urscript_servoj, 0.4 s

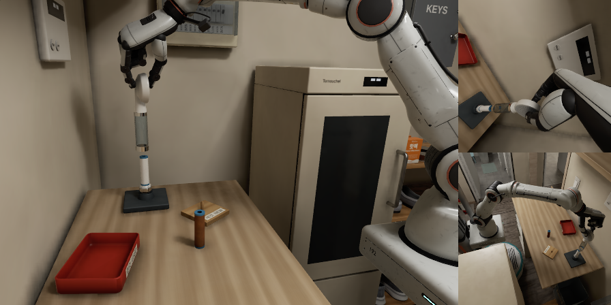R joints 38 29 56 1 63 -83, 698 -438 367, 12 -44 -89, 97 23 1, 12, tips 22 42 176, 22 87 178, 9 64 89, -15 60 79, -31 59 72. Torso joints 510. Base. Camera 653 449 419, -22 -93 -28, -97 23 3
servoj([0.6608, 0.5007, 0.9757, 0.0213, 1.0920, -1.4434])
rq_move(232)
set_thumb([0.022, 0.042, 0.176])
set_index([0.022, 0.087, 0.178])
set_middle([0.009, 0.064, 0.089])
set_ring([-0.015, 0.060, 0.079])
set_little([-0.031, 0.059, 0.072])
set_torso([0.510])
set_base([0.000, 0.000, 0.0000])

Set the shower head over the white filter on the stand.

servoj([0.6627, 0.4757, 1.0346, 0.0503, 1.0544, -1.4462])
rq_move(255)
set_thumb([0.022, 0.057, 0.173])
set_index([0.024, 0.072, 0.173])
set_ring([-0.015, 0.061, 0.079])
set_little([-0.030, 0.059, 0.073])
